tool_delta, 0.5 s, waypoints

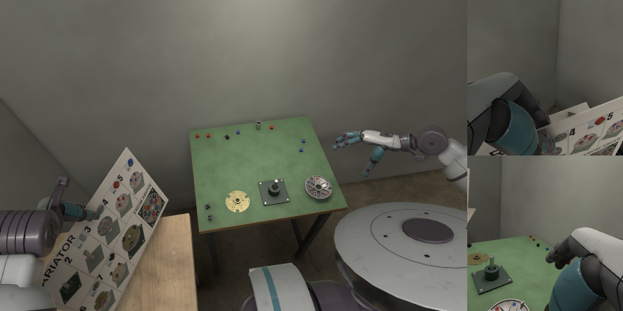R 433 848 588, -49 86 -14, -70 -28 66, 119, tips 21 -14 152, 30 130 154, 6 130 154. L -373 673 293, 36 88 31, 90 -25 -35, 0, tips 22 -48 153, 29 -67 155, 6 -66 154. Base. Camera 1029, 0 81 58, 100 0 0

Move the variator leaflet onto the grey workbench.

R500500500500500500500t500500500i500500500m500500500 L391448481508505483500t502489497i500507498m500505498 B500500500
